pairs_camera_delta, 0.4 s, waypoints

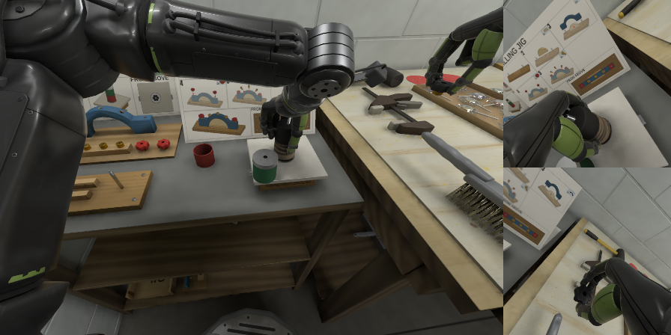R 390 -171 387, 1 72 70, -10 -69 72, 27, tips 14 24 124, 24 67 126, 7 66 125, -10 43 55, -22 42 50. L 80 -64 448, 0 71 71, 23 69 -69, 46, tips 15 -17 124, 21 -79 125, 4 -77 125, -12 -72 122, -28 -74 109. Base. Head 7 45. Camera 321, 0 -71 -70

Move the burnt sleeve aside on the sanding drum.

R: position x=+0 y=+0 z=+0 grip=-15 thumb thumb_x=+2 thumb_y=+15 thumb_z=-4 index index_x=-2 index_y=-9 index_z=-2 middle middle_x=+0 middle_y=-6 middle_z=-2 ring ring_x=+0 ring_y=+0 ring_z=+0 little little_x=+0 little_y=+0 little_z=+0 | L: position x=+0 y=-35 z=-34 rotation rx=+0.0 ry=+5.5 rz=+5.6 grip=-15 thumb thumb_x=+1 thumb_y=-13 thumb_z=-2 index index_x=+0 index_y=+10 index_z=-1 middle middle_x=+1 middle_y=+6 middle_z=-1 ring ring_x=+0 ring_y=+1 ring_z=+0 little little_x=+0 little_y=+2 little_z=+0 | base forward=+0 left=+0 turn_left=+0.0
